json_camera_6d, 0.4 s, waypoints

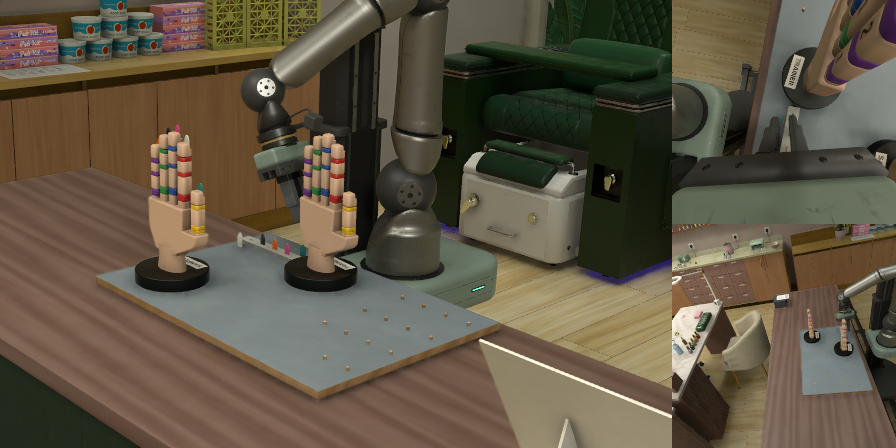R -59 -17 1936, 30 95 3, -52 19 -83, 13. Base. Camera 670, 3 -95 -30
{"arm": {"position": [-0.059, -0.017, 1.936], "rotation": [0.797, -0.233, -0.557, -0.524, 0.192, -0.830], "gripper": 0.013}, "base": [0.000, 0.000, 0.000]}

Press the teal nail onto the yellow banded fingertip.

{"arm": {"position": [-0.057, 0.008, 1.943], "rotation": [0.854, -0.086, -0.513, -0.480, 0.249, -0.841], "gripper": 0.013}, "base": [0.000, 0.000, 0.000]}
